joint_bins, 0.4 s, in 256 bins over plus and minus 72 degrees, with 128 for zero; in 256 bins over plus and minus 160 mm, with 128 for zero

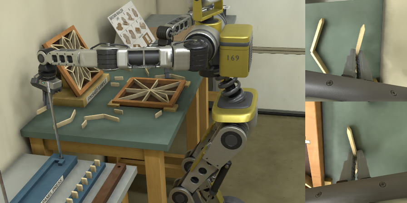R joints 69 69 -83 140 -105 88 49, 281 -227 16, 0 0 -100, 37 -93 0, 6. L joints 94 21 -106 39 -82 77 -90, 645 260 64, 15 6 -99, 94 -31 12, 5. Torso joints 372. Base. Camera -248 1648 815, 28 -86 -43, -96 -28 -6

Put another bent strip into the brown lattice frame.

129 128 129 129 130 129 128 0 128 128 128 128 128 128 128 0 128 128 128 128
